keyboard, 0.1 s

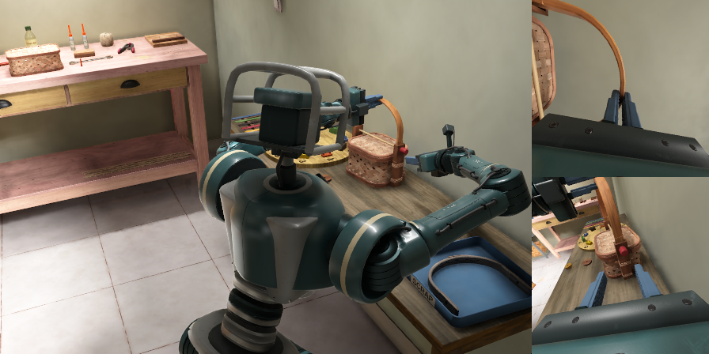R 416 726 1488, -33 34 88, 94 0 35, 50. L 325 608 1674, 84 0 54, 0 -100 0, 8. Base. Camera 876, -2 46 89, 100 4 0

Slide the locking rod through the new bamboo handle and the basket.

L> f4 s1 x8
